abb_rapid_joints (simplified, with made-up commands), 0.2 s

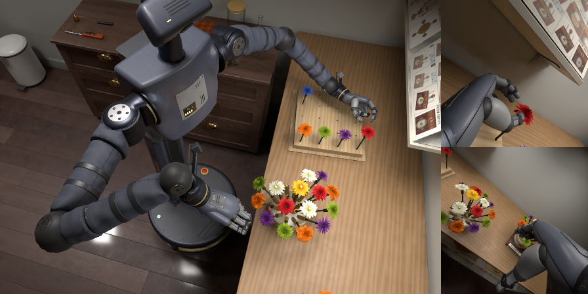R joints 91 70 -66 128 -93 77 -150, 441 -220 1240, 0 -1 -100, 87 49 0, 96, tips 15 -12 123, 21 106 124, 4 106 125, -13 107 122, -28 104 102. L joints 13 65 -46 56 44 44 113, 548 552 980, 70 -70 -12, -71 -70 -8, 28, tips 15 -25 124, 24 -68 125, 7 -68 125, -10 -41 66, -21 -40 59. Torso joints 819. Base. Camera 650 -461 2076, -36 40 -84, 75 66 -1
T_ROB_R: MoveAbsJ [91.2,70.1,-66.5,128.2,-92.7,77.0,-149.9], v10, fine, tool0;
T_ROB_R: g_MoveTo 96.0;
T_ROB_R: Set_thumb [15.0,-12.1,123.1];
T_ROB_R: Set_index [21.1,105.7,124.2];
T_ROB_R: Set_middle [4.0,106.3,125.3];
T_ROB_R: Set_ring [-12.5,106.7,121.6];
T_ROB_R: Set_little [-28.1,104.4,102.2];
T_ROB_L: MoveAbsJ [12.9,65.4,-46.1,56.1,43.6,44.3,113.2], v10, fine, tool0;
T_ROB_L: g_MoveTo 27.7;
T_ROB_L: Set_thumb [14.5,-25.5,123.8];
T_ROB_L: Set_index [23.7,-68.3,125.3];
T_ROB_L: Set_middle [6.8,-67.9,125.3];
T_ROB_L: Set_ring [-9.7,-40.7,66.2];
T_ROB_L: Set_little [-21.5,-39.6,59.1];
Set_torso [819.2];
Set_base [0.0,0.0,0.0];

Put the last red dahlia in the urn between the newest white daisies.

T_ROB_R: MoveAbsJ [91.1,70.2,-66.5,128.1,-92.7,77.0,-150.0], v10, fine, tool0;
T_ROB_R: Set_thumb [14.9,-12.0,123.1];
T_ROB_L: MoveAbsJ [19.3,59.3,-52.2,41.8,35.2,51.5,122.8], v300, fine, tool0;
T_ROB_L: g_MoveTo 27.9;
T_ROB_L: Set_thumb [14.7,-25.3,123.9];
T_ROB_L: Set_index [23.7,-68.5,125.3];
T_ROB_L: Set_middle [6.8,-67.7,125.2];
T_ROB_L: Set_ring [-9.7,-40.8,66.3];
T_ROB_L: Set_little [-21.2,-39.5,58.5];
Set_base [0.0,0.1,0.0];
